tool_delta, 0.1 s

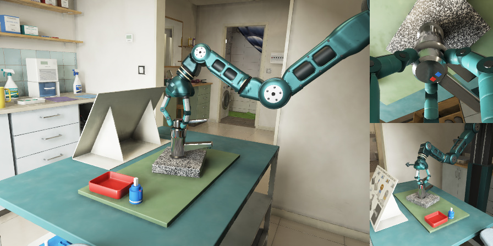R -12 202 889, 0 100 0, 100 0 -2, 40, tips 0 -29 153, 24 14 153, -24 14 153. Camera 371, 1 22 97, 100 -4 0

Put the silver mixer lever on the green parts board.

R500500500500500500482t500530485i465480476m535479476
